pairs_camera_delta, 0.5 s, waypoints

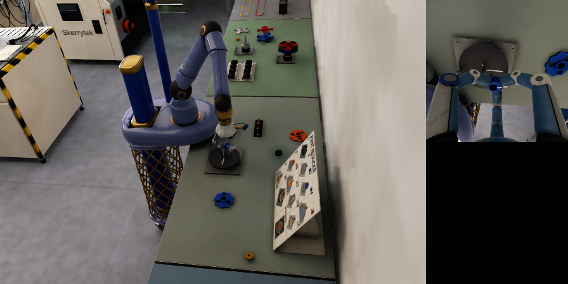R 69 25 1698, 11 76 64, -55 59 -60, 19, tips 0 -19 132, 13 7 132, -15 9 131. Base. Camera 1249, -9 -76 -65

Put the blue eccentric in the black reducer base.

position x=-19 y=-8 z=+46 rotation rx=+0.6 ry=+3.6 rz=+3.8 grip=-15 thumb thumb_x=+0 thumb_y=+6 thumb_z=-4 index index_x=-9 index_y=-5 index_z=-7 middle middle_x=+9 middle_y=-6 middle_z=-6
